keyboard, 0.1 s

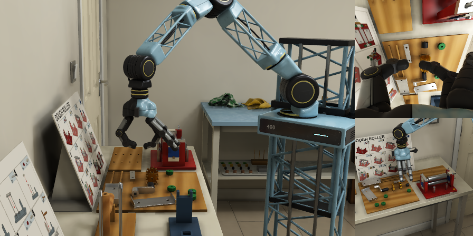R -122 432 1498, 0 100 0, 100 0 -8, 23, tips 0 -24 158, 30 125 157, 0 22 160, -30 125 157. Base. Camera 1404, 0 21 98, 100 -2 0

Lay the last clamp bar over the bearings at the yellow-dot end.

> a5 f13 s4 q5
